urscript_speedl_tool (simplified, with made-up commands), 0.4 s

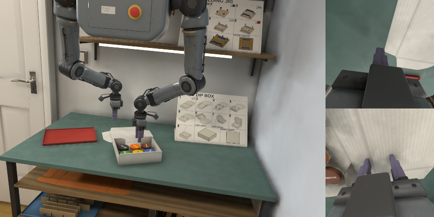R -85 589 1308, 0 100 0, -31 0 95, 50. L -257 546 1479, 0 100 0, 31 0 -95, 0. Base. Camera 603, 2 30 96, 100 -8 0

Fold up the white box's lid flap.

right: speedl(in_tool([0.000, 0.000, 0.000, 0.00, 0.00, 0.00]), a=5)
right: rq_move(120)
left: speedl(in_tool([0.003, 0.002, 0.058, 0.00, 0.00, 0.00]), a=5)
left: rq_move(253)
set_base([0.000, 0.000, 0.000])
